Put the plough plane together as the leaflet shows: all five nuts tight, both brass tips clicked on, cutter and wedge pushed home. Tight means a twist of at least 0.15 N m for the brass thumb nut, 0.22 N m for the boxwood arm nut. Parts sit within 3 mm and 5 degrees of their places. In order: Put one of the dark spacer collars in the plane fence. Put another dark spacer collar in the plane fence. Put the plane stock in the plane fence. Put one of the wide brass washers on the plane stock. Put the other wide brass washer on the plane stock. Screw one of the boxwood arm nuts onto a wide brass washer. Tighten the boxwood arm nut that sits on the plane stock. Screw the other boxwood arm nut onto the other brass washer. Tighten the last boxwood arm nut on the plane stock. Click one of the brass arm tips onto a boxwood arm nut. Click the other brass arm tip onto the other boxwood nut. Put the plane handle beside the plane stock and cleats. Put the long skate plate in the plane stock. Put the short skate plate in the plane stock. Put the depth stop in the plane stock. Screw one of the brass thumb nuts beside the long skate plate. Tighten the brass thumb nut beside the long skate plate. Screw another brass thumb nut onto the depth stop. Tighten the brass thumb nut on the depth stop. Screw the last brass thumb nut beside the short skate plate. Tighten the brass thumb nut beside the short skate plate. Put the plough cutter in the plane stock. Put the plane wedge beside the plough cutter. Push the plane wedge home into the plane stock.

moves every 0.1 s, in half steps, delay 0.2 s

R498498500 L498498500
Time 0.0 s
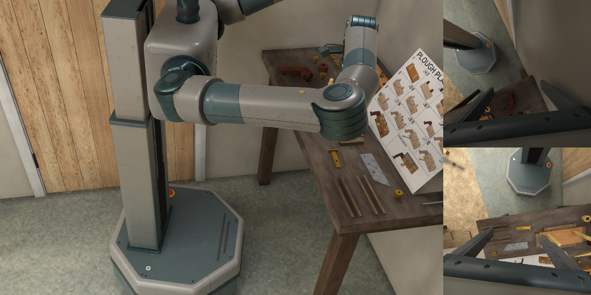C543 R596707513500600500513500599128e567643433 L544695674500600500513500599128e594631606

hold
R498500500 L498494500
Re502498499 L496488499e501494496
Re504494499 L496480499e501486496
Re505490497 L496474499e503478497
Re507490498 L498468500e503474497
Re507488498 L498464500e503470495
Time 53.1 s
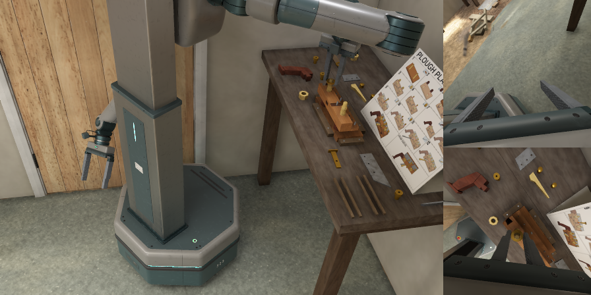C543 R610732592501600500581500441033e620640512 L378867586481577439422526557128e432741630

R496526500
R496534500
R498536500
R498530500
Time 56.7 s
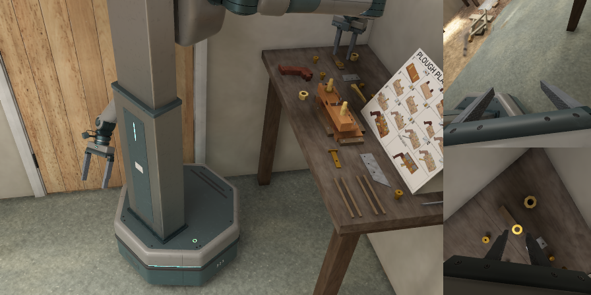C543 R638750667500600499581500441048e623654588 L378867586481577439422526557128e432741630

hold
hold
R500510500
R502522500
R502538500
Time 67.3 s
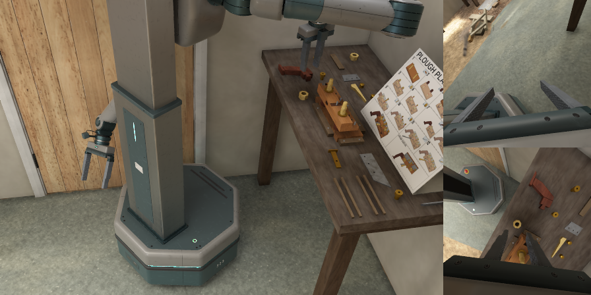C543 R592730608500600500585499552049e628641535 L378867586481577439422526557128e432741630

R498580500e498538514
R496550500
hold
hold
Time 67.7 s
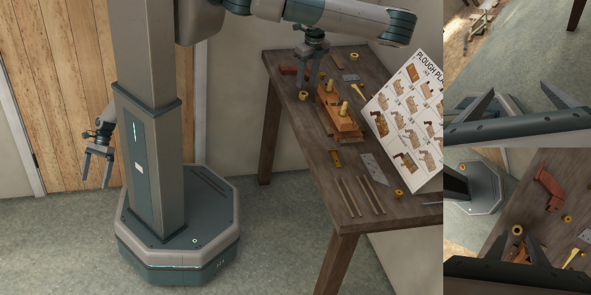C543 R591748608500600500585500553049e627650538 L378867586481577439422526557128e432741630

hold
hold
R498508500
R498520500500498502500
R498536500
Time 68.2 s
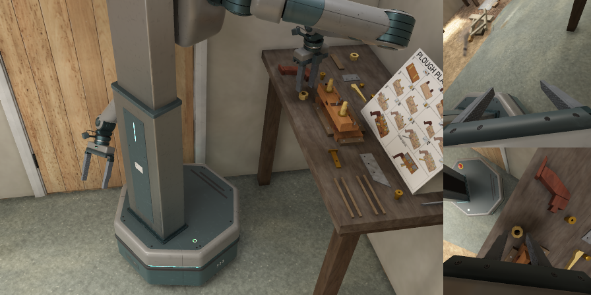C543 R591751608500600500585500553049e627652539 L378867586481577439422526557128e432742630

R498544500
R498542500
R498532500
R498518500
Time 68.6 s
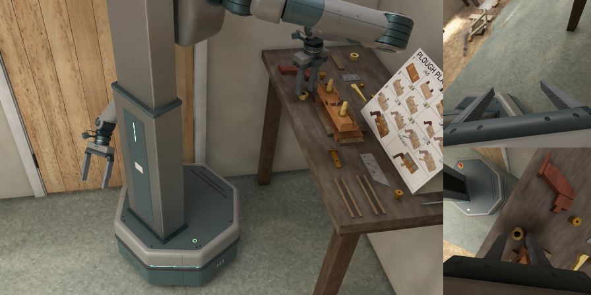C543 R591756608499600500584501554049e627654540 L378867586481577439422526557128e432742630

hold
hold
R498498500500500498460
R498498500500500498460
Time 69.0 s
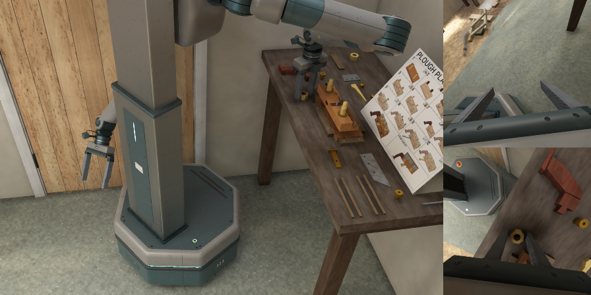C543 R591761608499600500584501554049e627657540 L378867586481577439422526557128e432742630

R498498500500500500460
R498498500500500500490
R498496500500500500490
R498486500500500500490
R498470500
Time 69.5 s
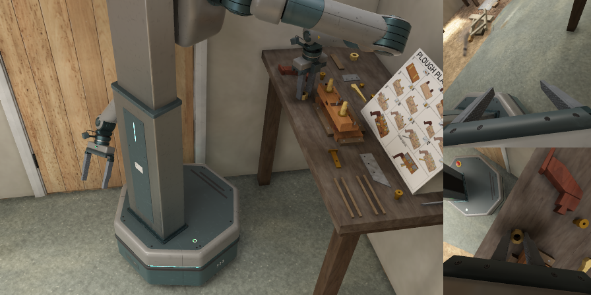C543 R591761608500600500584500554033e627657540 L378867586481577439422526557128e432742630

R500450500500494500500e506466494
R504434502500488500500
R512424504500476500500
R520422503500464500500
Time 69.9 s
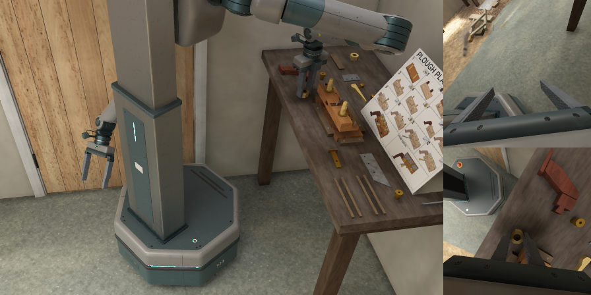C543 R591757608500600500584500555033e627655539 L378867586481577439422526557128e432742630

R524422503500456500500
R526424503498454500500
R526424505498452500500
R526424505500452500500
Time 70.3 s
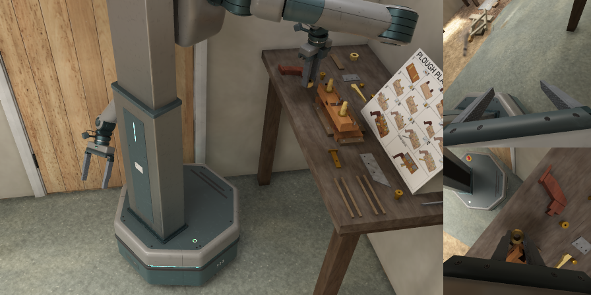C543 R595745609499600501573500568033e628646537 L378867586481577439422526557128e432742630

R526424503500452500500e500450484
R526426501500454500500
R526440487500454498500
R527456469500454498500
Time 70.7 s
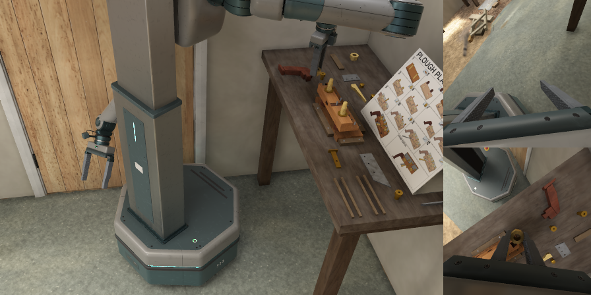C543 R599732610499600500551500586033e628639534 L378867586481577439422526557128e432742630

R527476449500452500500
R528488435500452500500
R528496429498454500500
R526498431498456498500
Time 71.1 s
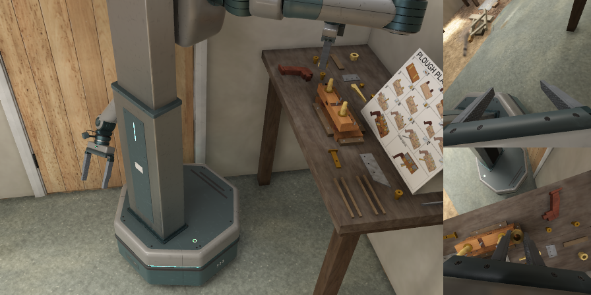C543 R604724606500600500526500596033e626634527 L378867586481577439422526557128e432742630

R521502445498466498500
R513506464500476500500
R505506480
R502504492500494500500
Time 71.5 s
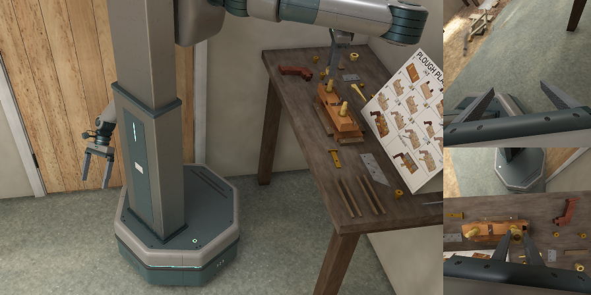C543 R609724594500600500501500600033e621634514 L378867586481577439422526557128e432742630

hold
hold
hold
hold
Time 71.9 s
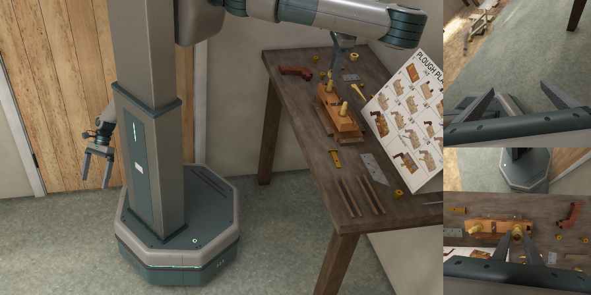C543 R610725592500600500496500600033e620635511 L378867586481577439422526557128e432742630

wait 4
R496502500
R494510502500500498500
R494518502
R496522500
R496524500e504502508
R496524500
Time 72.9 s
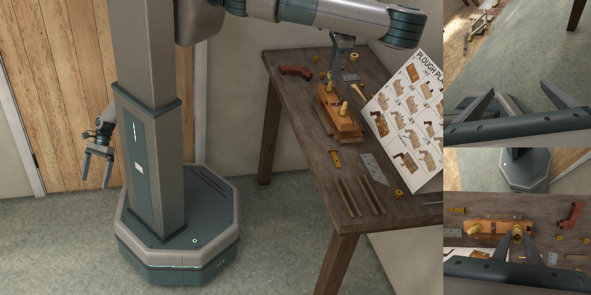C543 R610727592500600500496500600033e621636512 L378867586481577439422526557128e432742630

R498522500
R498520500
R498522500
R496524500
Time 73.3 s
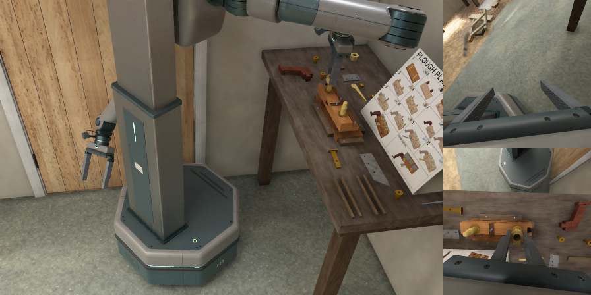C543 R610731592500600500496500600033e621636513 L378867586481577439422526557128e432742630

R496522500
R498518500
hold
hold
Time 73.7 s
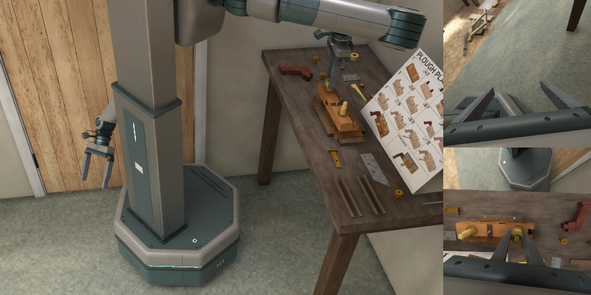C543 R610735592500600500496500600033e621638514 L378867586481577439422526557128e432742630

hold
R496502500500546500500
R496502500500592500500
R496502500500628500500e500504498
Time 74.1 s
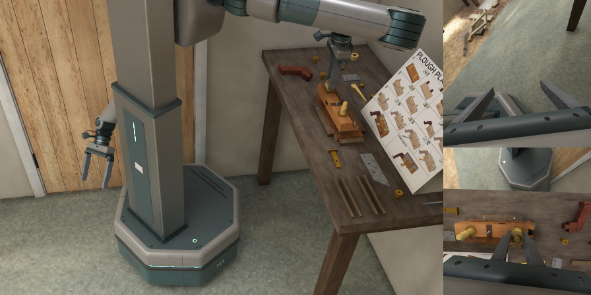C543 R610736592500600500496500600033e622638514 L378867586481577439422526557128e432741630

R496502500500642500500
R496502500500646500500
R496502500500646500500
R496500500500646500500
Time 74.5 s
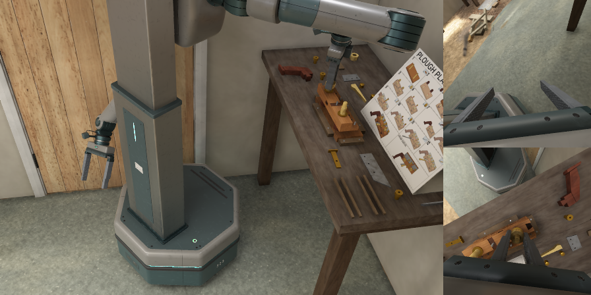C543 R610736592500600500553500585033e621639514 L378867586481577439422526557128e432742630

R496500500500646500500e498508496
R496500500500646500500
R496500500500646500500
R496500500500648500500e500502500
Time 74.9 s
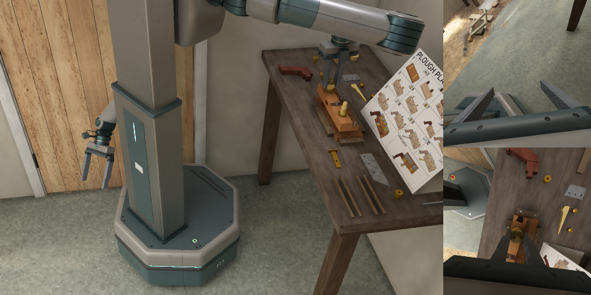C543 R610736592500600500598500518033e621641513 L378867586481577439422526557128e432742630

R496500500500648500500
R496500500500646500500
R496500500500646500500
R496498500500646500500
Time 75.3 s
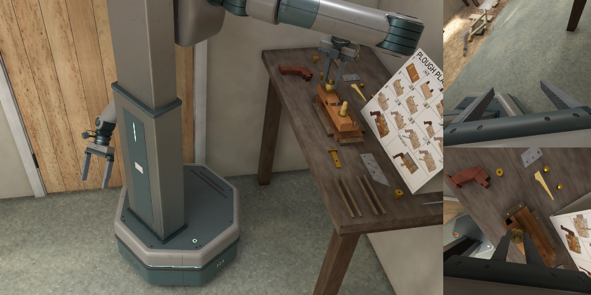C543 R610736592500600500579500438033e621641513 L378867586481577439422526557128e433742630

R496498500500646500500e498508498
R496498500500646500500
R496498500500646500500
R496498500500646502500e498506498
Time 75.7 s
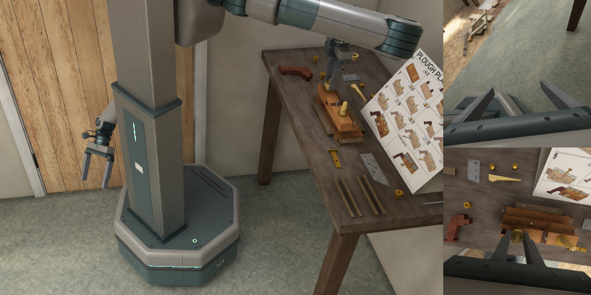C543 R610737592500600500507500400033e620643512 L378867586481577439422526557128e433742630

R496498500500640502500
R496498500500612500500
R496496500500576500500
R496496500500542500500
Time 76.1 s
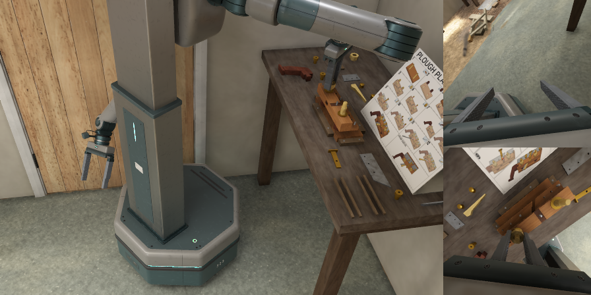C543 R610737592500600500431500428033e620644512 L378867586481577439422525557128e432741630

hold
hold
hold
hold
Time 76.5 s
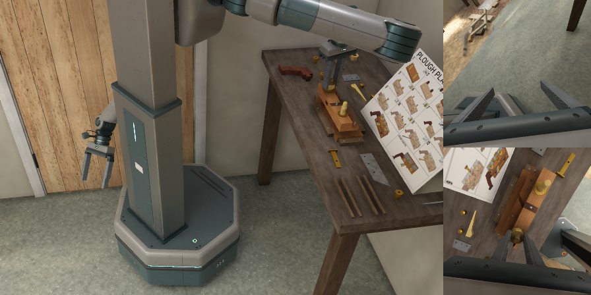C543 R610737592500600500411500455033e620645512 L378867586481577439422526557128e432742630

R496496500500500500510
hold
hold
R498498500
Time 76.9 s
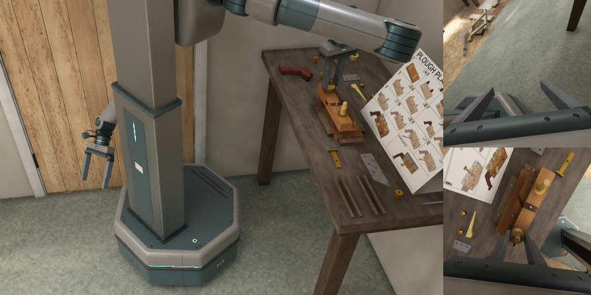C543 R610737592500600500410500456043e620645512 L378867586481577439422526557128e432742630

R500498500500492500500
R498498500500454500500e502490500
R498498500500410500500
R498498500500376500500
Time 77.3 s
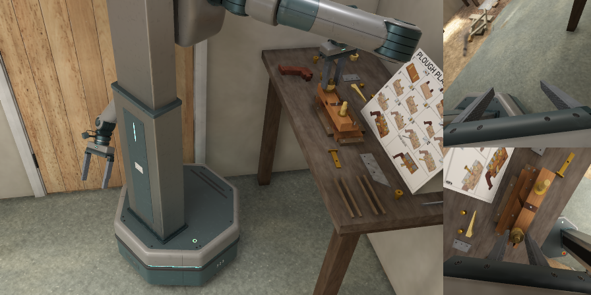C543 R610736592500600500412500453043e620645512 L378867586481577439422526557128e432741630

R498498500500360500500
R498498500500356500500e502492504
R496498500500354500500
R496498502500356500500
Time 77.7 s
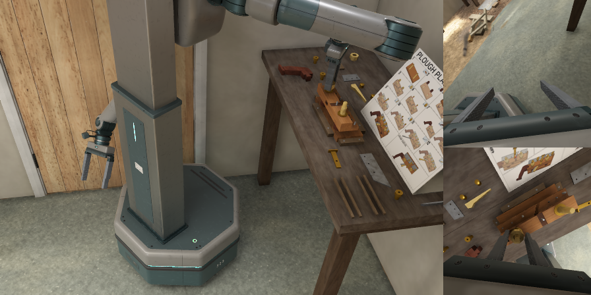C543 R610737592500600500461500408043e620644512 L378867586481577439422526557128e432741630

R496498500500356500500
R498498500500356500500e502492500
R498498500500354500500
R498498500500354500500
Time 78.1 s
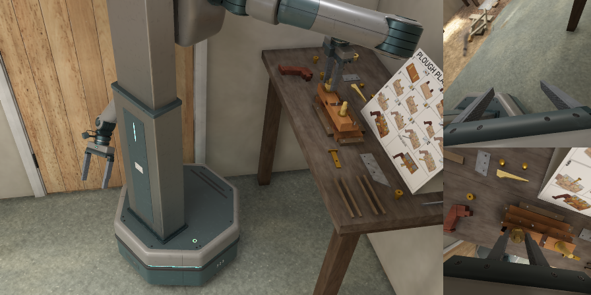C543 R610737592500600500542500409043e621643513 L378867586481577439422526557128e432741630

R498498500500354500500e502490500
R498498500500356500500
R498496500500356500500
R498498500500356500500e502490500
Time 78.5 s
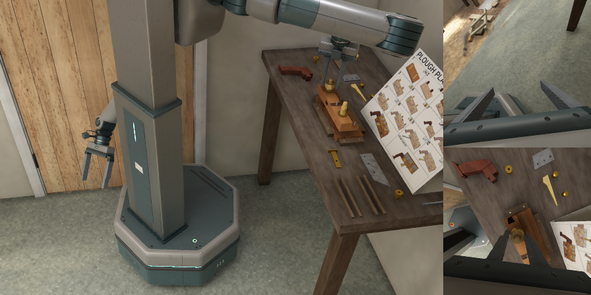C543 R610737592500600500596500471043e621642513 L378867586481577439422526557128e432741630

R498498500500354500500
R498498500500354500500
R498496500500354500500e502490502
R496498500500356500500
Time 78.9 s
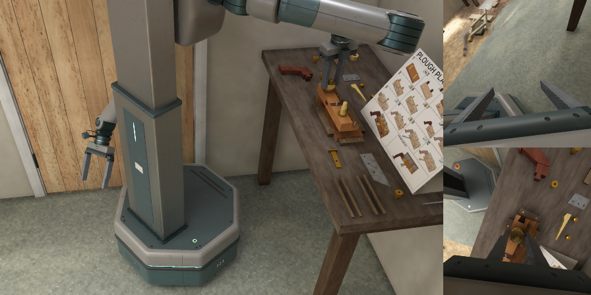C543 R610737592500600500586500552043e621640514 L378867586481577439422526557128e431741630

R496498500500356500500
R498498500500356500500e502490504
R498498500500356500500
R498496500500354500500
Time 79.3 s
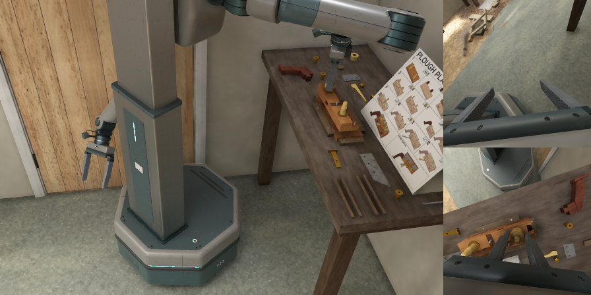C543 R610737592500600500519500598043e621639514 L378867586481577439422526557128e432741630

R496498498500354500500e502488504
R498498500500354500500
R498498500500362500500
R498498500500396498500
